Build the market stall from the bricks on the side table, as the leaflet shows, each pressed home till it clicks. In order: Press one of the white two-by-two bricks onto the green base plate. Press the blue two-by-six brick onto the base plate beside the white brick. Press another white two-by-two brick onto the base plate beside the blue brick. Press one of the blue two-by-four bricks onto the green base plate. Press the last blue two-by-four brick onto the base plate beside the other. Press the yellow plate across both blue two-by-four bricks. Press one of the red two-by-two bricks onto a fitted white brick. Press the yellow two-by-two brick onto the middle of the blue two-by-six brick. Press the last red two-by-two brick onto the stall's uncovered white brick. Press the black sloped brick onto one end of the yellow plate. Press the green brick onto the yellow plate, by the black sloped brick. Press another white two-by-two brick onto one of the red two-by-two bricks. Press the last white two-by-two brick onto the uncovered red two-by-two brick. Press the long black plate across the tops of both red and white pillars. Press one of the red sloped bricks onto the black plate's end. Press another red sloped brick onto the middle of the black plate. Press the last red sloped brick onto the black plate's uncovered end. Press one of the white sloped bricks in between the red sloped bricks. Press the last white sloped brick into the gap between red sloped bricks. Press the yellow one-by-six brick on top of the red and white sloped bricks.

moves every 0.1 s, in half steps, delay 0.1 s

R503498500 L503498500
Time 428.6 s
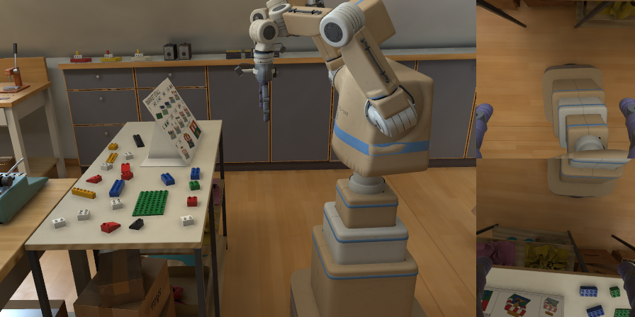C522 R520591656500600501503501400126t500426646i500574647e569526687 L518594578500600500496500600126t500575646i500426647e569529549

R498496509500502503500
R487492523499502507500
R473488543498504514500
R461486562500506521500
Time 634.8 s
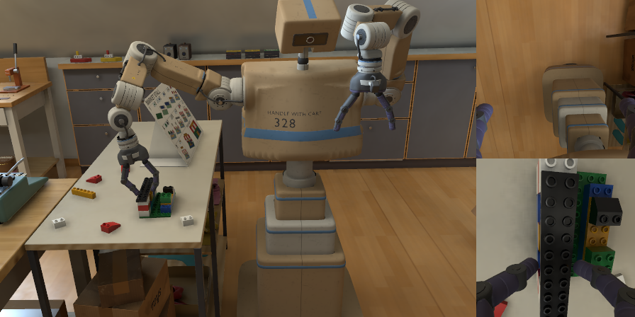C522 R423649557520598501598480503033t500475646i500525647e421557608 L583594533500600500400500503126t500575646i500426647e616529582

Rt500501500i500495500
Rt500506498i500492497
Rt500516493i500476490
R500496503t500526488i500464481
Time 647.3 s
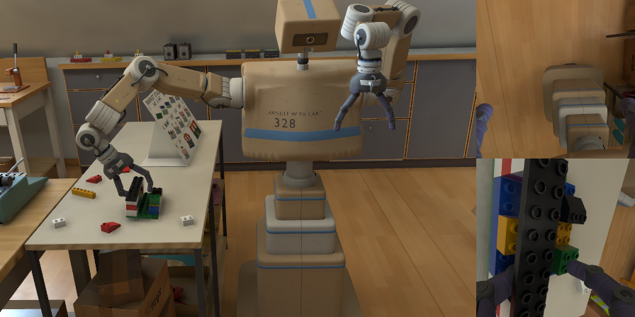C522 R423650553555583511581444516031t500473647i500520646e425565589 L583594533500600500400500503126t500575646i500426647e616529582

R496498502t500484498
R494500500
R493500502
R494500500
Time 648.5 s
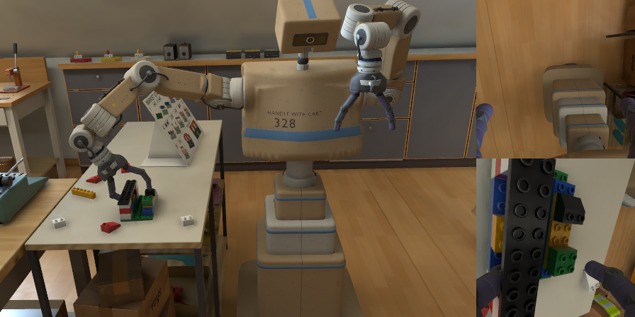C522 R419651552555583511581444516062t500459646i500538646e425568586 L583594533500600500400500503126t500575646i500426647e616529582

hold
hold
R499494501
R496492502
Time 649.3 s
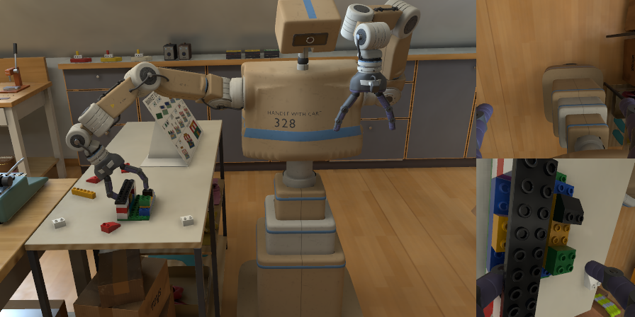C522 R417650552555583511581444516063t500459647i500538646e426569585 L583594533500600500400500503126t500575646i500426647e616529582

R487488502
R487488502t500500499
R485490502t500502499
R483492501t500503499
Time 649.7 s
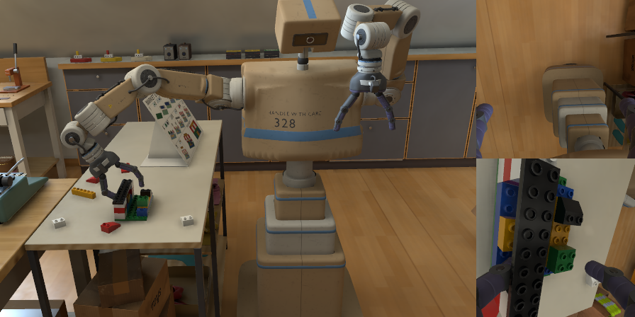C522 R413648552555583511581444516066t500456646i500538646e426570584 L583594533500600500400500503126t500575646i500426647e616529582

R483494501t500503500
R485494502
R492494503
hold
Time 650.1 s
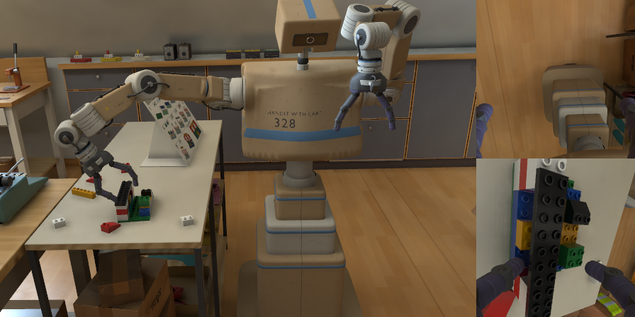C522 R409647552555583511581444516062t500460646i500538646e426573582 L583594533500600500400500503126t500575646i500426647e616529582

hold
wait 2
R496480502499502507500t500505500i500495500
R489464501497502516500
R499462501496504523500t500505500i500495500
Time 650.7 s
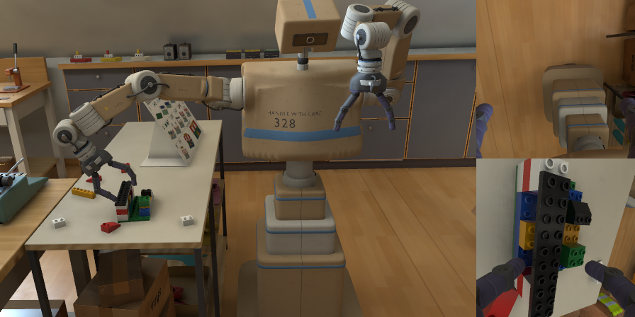C522 R408646552553584510583446515060t500461646i500538646e426572583 L583594533500600500400500503126t500575646i500426647e616529582

R512468505497504527500t500505500i500495500
R511476512497504530500t500505500i500495500
R505486515498506533500t500505500i500495500
R502496518496506534500t500505500i500495500
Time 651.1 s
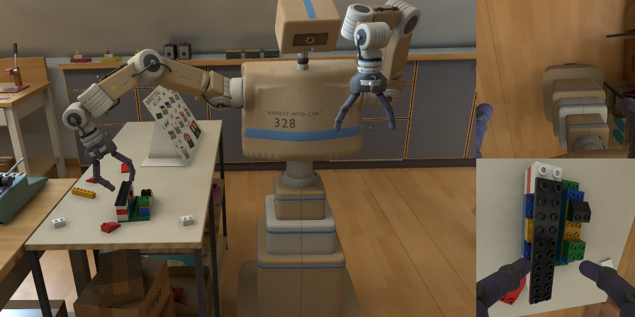C522 R407640552537593506592463514047t500468646i500531646e428558589 L584594533500600500400500503126t500575646i500426647e616529582

R504502520496504534500t500505500i500495500
R502506518496504531500t500505500i500495500
R502510515497504527500t500505500i500495500
R502512513498504523500t500505500i500495500
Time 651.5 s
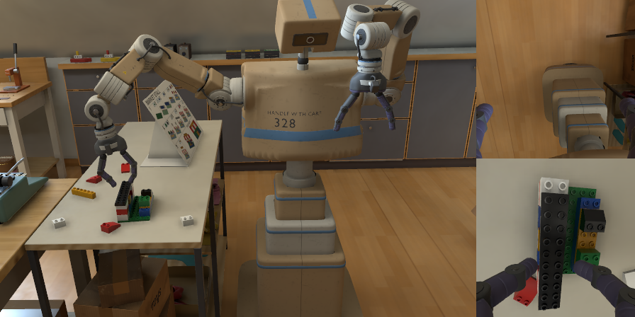C522 R407641556513599502598487511035t500474646i500526646e426551602 L583594533500600500400500503126t500575646i500426647e616529582

R505510510497504519500t500505500i500495500
R503506505t500505500i500496500
R502504504500500503500t500505500i500496500
Rt500505500i500496500
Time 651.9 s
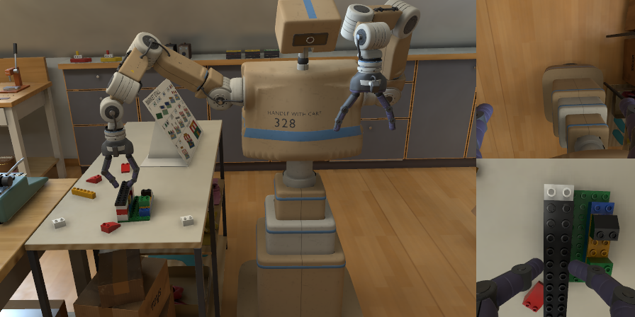C522 R407644557500600500600500509023t500480646i500520646e425551606 L583594533500600500400500503126t500575646i500426647e616529582

Rt500505500i500496500
Rt500505500i500495500
Rt500505500i500495500
Rt500505500i500495500
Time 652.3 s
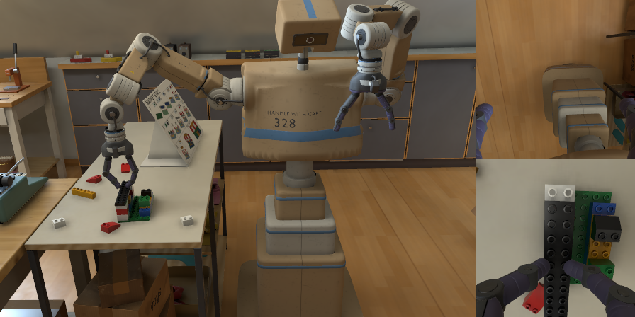C522 R407644557500600500600500509012t500487646i500515646e425551606 L583594533500600500400500503126t500575646i500426647e616529582

Rt500505500i500495500
Rt500505500i500495500
Rt500504500i500495500
R503498503i500495500
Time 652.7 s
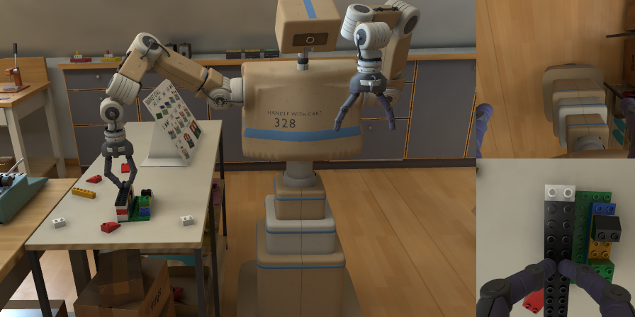C522 R407644557500600500600500509000t500493646i500510647e425551606 L583594533500600500400500503126t500575646i500426647e616529582

R503504503t500502499i500497499
R504508501t500505498i500494497
R506512503t500508497i500489495
R504516504t500516492i500477488
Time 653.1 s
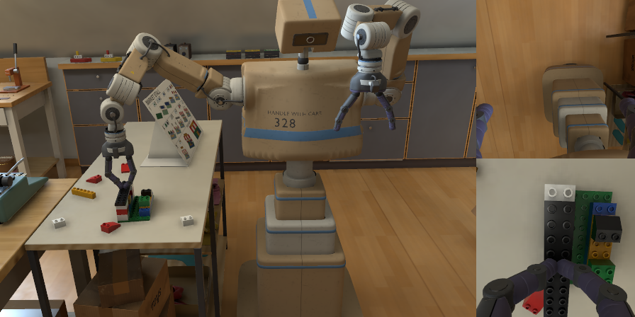C522 R407645557500600500600500509000t500495646i500508647e425551606 L583594533500600500400500503126t500575646i500426647e616529582

R504520504t500523487i500467479
R506524505
R509528505t500521488
R509532505
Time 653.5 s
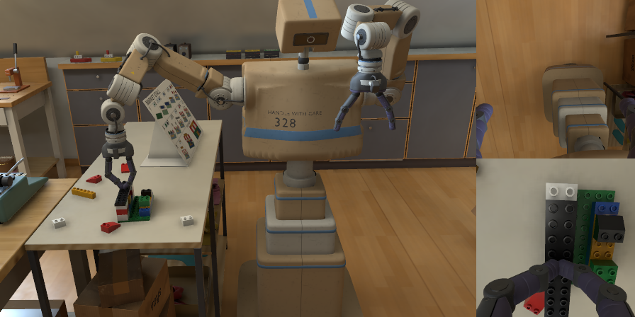C522 R407645557499600499600501509000t500497644i500507646e425551606 L584594533500600500400500503126t500575646i500426647e615529581

hold
hold
R506522505
R506510505
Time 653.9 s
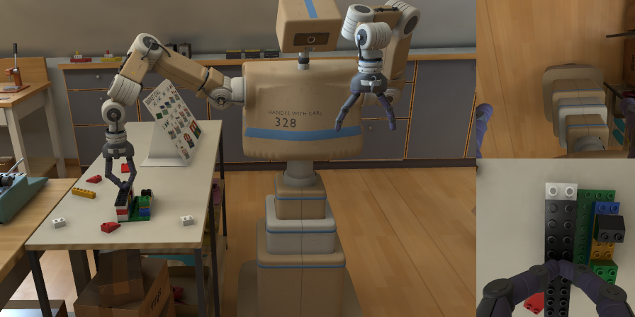C522 R407645557499600499600502509000t500497644i500507646e425552606 L584594533500600500400500503126t500575646i500426647e615529581

R506502505
R506492503
R506484503
R504480504
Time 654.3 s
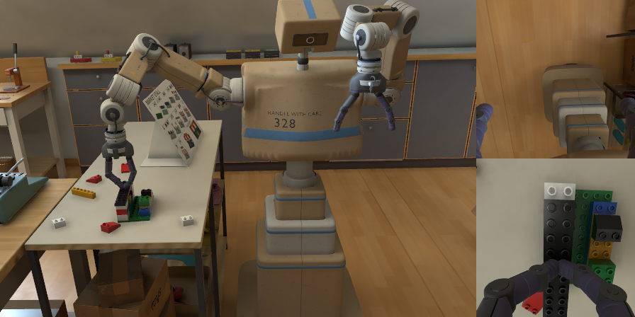C522 R407645557500600500600500509000t500497645i500507646e425551606 L583594533500600500400500503126t500575646i500426647e615529582

R503484505
hold
hold
hold
R503498481
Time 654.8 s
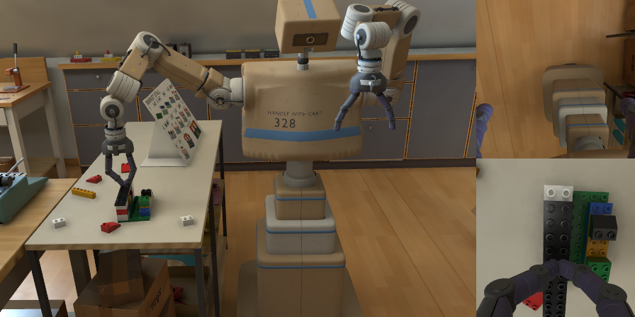C522 R407643557500600500600500509000t500497645i500507646e426550606 L583594533500600500400500503126t500575646i500426647e616529582

R505500461t500518489i500471482
R506500454t500511494i500480489
R505500456t500505497i500490495
R505500456t500499500i500498499
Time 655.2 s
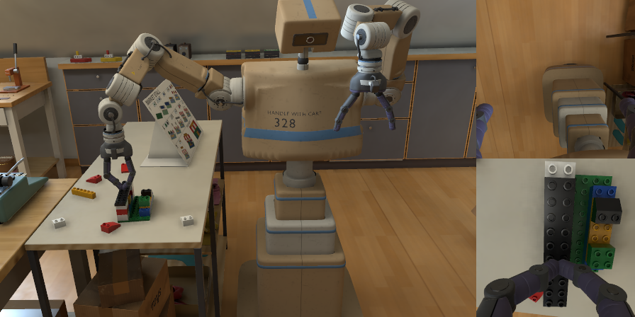C522 R408643550500600501600500509000t500497645i500507646e428551599 L583594533500600500400500503126t500575646i500426647e616529582

R505500459t500499499
R504502477
R503504494
R501506501
